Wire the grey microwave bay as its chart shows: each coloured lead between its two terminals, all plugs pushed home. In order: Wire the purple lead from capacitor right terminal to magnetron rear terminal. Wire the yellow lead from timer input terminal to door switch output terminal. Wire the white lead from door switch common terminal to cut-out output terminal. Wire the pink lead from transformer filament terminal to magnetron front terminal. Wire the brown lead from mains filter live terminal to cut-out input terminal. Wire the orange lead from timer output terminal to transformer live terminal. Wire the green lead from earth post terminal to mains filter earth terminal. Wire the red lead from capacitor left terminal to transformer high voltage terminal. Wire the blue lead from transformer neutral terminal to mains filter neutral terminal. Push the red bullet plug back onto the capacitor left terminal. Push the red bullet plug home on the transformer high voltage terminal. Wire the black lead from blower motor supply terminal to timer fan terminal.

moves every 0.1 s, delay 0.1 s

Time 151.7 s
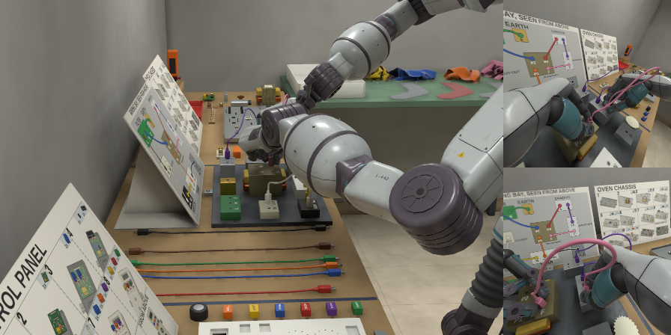C519 R511622637478583449411505546000t521543653i524569655m509556578e630528715 L514618610532572561589499454004t522459653i524424655m509444580e574591463

Lt499501500i499500500m500504507
Lm500501508
Lm499499505
Lt500498500i500503500m499499505
Lt500495500i501506500
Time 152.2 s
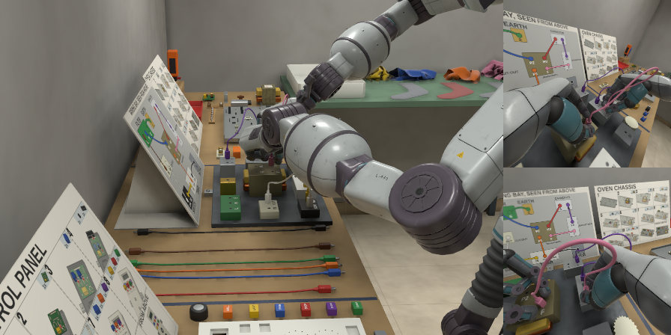C519 R511622637478583449411505546000t521543653i524569655m509556578e630528715 L514618610532572561589499454006t521461653i523423655m508445590e574591463

Li501507500
Lt500496500i501507500
Li500502499
Lt500495498i501508497m500500499
Lt501488496i502513495m501500496
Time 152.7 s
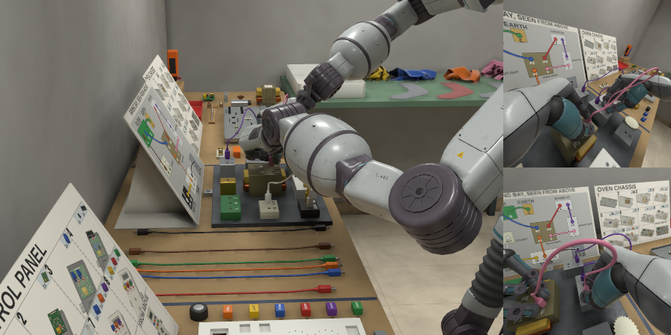C519 R511622637478583449411505546000t521543653i524569655m509556578e630528715 L514618610532572561589499454000t521457654i524428656m508446592e574591463

Lt502484495i503518494
Lt502484495m500500496
Lm500500496
Lm500500496
Lm500500496
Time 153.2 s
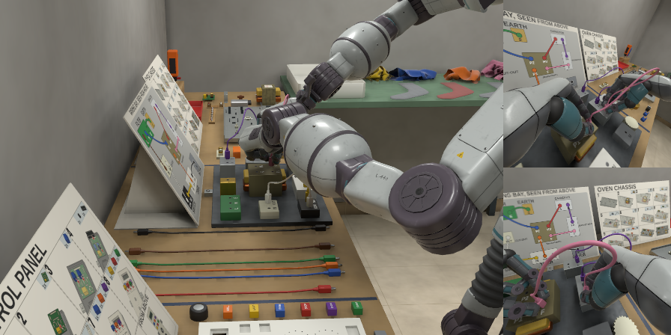C519 R511622637478583449411505546000t521543653i524569655m509556578e630528715 L514618610532572561589499454000t521456653i524429655m509446587e574591463

hold
L500500501499500499500m500500496
R500503501496500502500 L500500501498500498500
R501503502493500504500 L499501502497500498500
R501504501495500503500 L499502502498500498500m500499498
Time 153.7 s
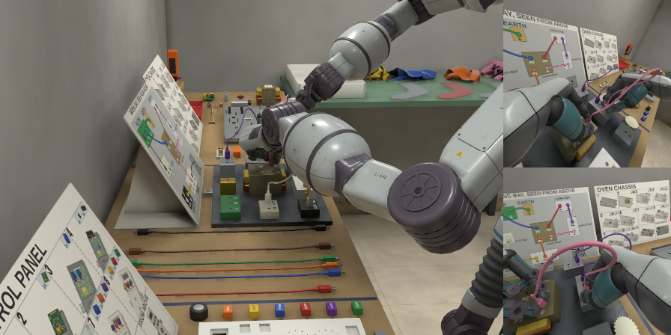C519 R511622637477582448411504546000t521543653i524569655m509556578e631528715 L514618610533573560589497454000t521456653i524429655m509446581e573590464

R501506501 L500503501
R500507500 L500504500
R499508500 L499505500
R499509500 L499506501
R499510500 L500507501
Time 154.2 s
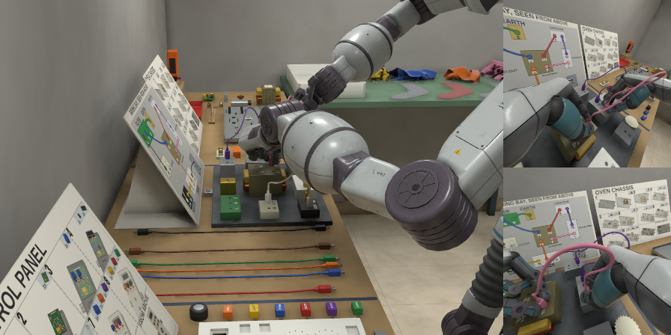C519 R512622637474580445411502546000t521543653i524569655m509556577e632528716 L514618610534573559589495454000t521456653i524430655m509445579e572590465

R499508500 L500505501
R500506500 L499502500
hold
R499505500
hold
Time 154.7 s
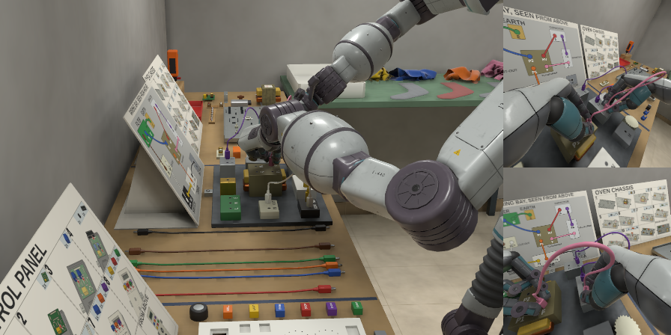C519 R512622637474580445411503546000t521543653i524570655m509556577e632528716 L514618610534573559589495454000t521456653i524429655m509445579e572590465

hold
R499504500497500499500
R499503500
R499504500497500499500
R499505500
R499506500
